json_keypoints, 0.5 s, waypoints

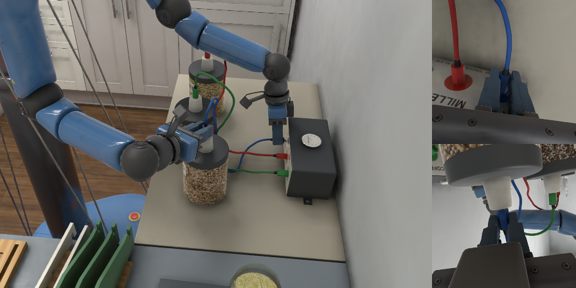R 427 -170 1070, 42 86 -29, -90 44 -1, 17. L 612 24 904, 14 -13 -98, -7 99 -14, 17. Base. Camera 553 -932 1728, -9 73 -67, 99 15 3
{"right": {"points": [376.7, -273.0, 1105.2, 443.6, -177.9, 1070.3, 410.6, -161.9, 1069.9]}, "left": {"points": [595.0, 39.4, 1021.4, 611.1, 42.4, 901.1, 613.6, 6.1, 906.1]}, "base": [0.0, 0.0, 0.000]}

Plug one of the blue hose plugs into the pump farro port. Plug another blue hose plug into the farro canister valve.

{"right": {"points": [383.9, -269.3, 1087.4, 442.7, -171.2, 1049.8, 424.7, -162.5, 1049.8]}, "left": {"points": [614.5, 40.4, 1021.5, 634.6, 35.6, 902.9, 635.9, 15.8, 905.6]}}
